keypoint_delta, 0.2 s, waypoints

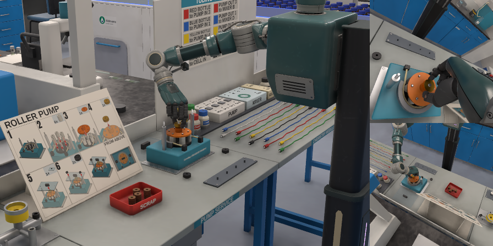R -24 634 1791, 1 100 -1, 56 -1 -83, 16, tips 16 25 124, 15 69 126, 7 43 74, -10 40 66, -22 39 59. Base. Camera 768, 0 33 94, 100 0 0

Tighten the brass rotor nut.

R500500500500499496501500510t500504500i500496500m500500500r500500500l500500499 B500500500
